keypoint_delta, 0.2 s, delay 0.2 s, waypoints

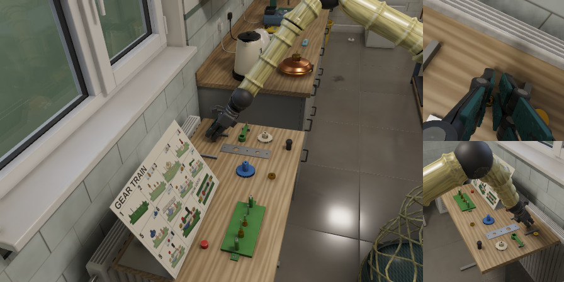R -50 887 1237, -57 81 9, 17 1 99, 10. Camera 924, -4 60 80, 100 6 0

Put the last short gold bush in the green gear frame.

R501494500501500510498500491
